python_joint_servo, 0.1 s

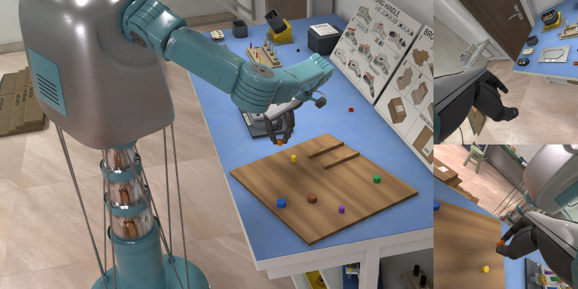R joints 29 69 -42 93 101 -98 -122, 292 -400 96, 0 0 -100, -75 67 0, 2, tips 15 33 125, 16 58 126, 6 43 67. L joints 71 100 -76 123 56 -62 64, 378 498 247, 0 0 -100, -87 -50 0, 26, tips 15 -18 124, 15 -75 125, 7 -43 74. Torso joints 424. Base. Camera -668 -1409 949, 51 69 -52, 77 -63 -8
right.servo_j([0.512, 1.198, -0.734, 1.628, 1.764, -1.703, -2.126])
right.gripper.move(0.002)
right.move_thumb(0.015, 0.033, 0.125)
right.move_index(0.016, 0.058, 0.126)
right.move_middle(0.006, 0.043, 0.067)
left.servo_j([1.247, 1.754, -1.322, 2.151, 0.984, -1.085, 1.113])
left.gripper.move(0.026)
left.move_thumb(0.015, -0.018, 0.124)
left.move_index(0.015, -0.075, 0.125)
left.move_middle(0.007, -0.043, 0.074)
torso.move(0.424)
base.move(0.000, 0.000, 0.000)

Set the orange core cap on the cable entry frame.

right.servo_j([0.652, 0.999, -0.772, 1.612, 1.688, -1.795, -1.990])
right.gripper.move(0.000)
right.move_thumb(0.016, 0.041, 0.123)
right.move_index(0.017, 0.050, 0.124)
left.servo_j([1.247, 1.755, -1.322, 2.151, 0.985, -1.083, 1.112])
